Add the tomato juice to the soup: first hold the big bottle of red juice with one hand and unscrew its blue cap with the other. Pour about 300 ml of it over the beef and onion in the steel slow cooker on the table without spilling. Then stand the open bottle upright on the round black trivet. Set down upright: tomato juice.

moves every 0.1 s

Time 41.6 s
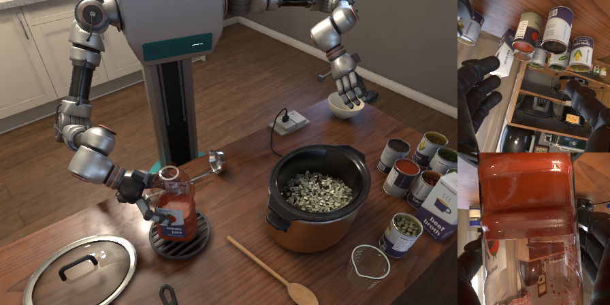C544 R465677385585552490512500599091t500444644i523552647m500552646r477552646e373674460 L610646472553567448557518580075t500547645i523455646m500454646r477454646e603605583

Rt500484500i500514500m500513500r500513500
Rt500489500i500511500m500511500r500511500
hold
hold
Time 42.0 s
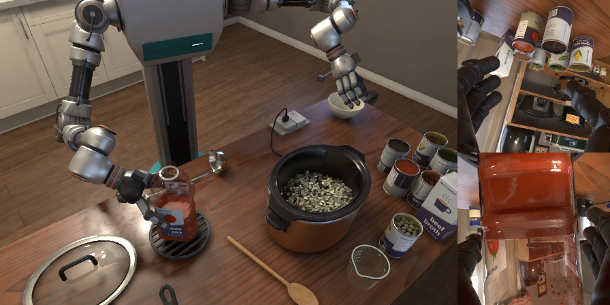C544 R465677385585552490512500599118t500431644i523566647m500566647r477566647e373674460 L610646472553567448557518580075t500547645i523455646m500454646r477454646e603605583

Rt500501501i500501500
hold
R498499500
R492495501
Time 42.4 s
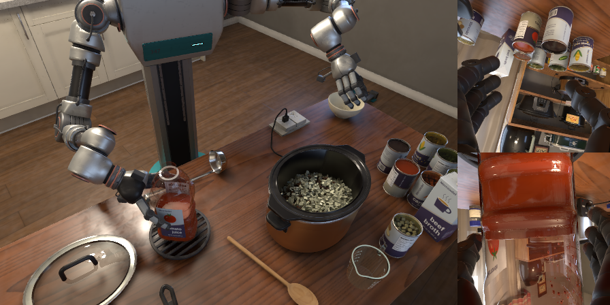C544 R465677385585552490512500599118t500431645i523567647m500567646r477567646e372674460 L610646472553567448557518580075t500547645i523455646m500454646r477454646e603605583

R485491502
R479488503
R473484503
R467480504
